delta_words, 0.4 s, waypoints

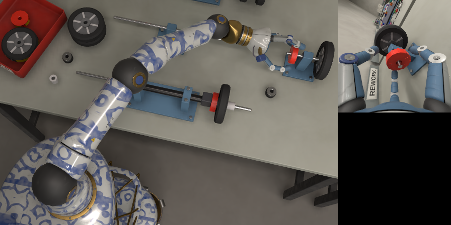R 383 1198 577, 95 24 -22, -23 97 6, 78, tips 0 -47 146, 41 23 147, -41 23 147. Base. Camera 1293, 0 95 30, 100 0 0

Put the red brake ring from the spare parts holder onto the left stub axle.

R right 0 tipaway 0 close 11t500507500i494496500m505497500 B500500500
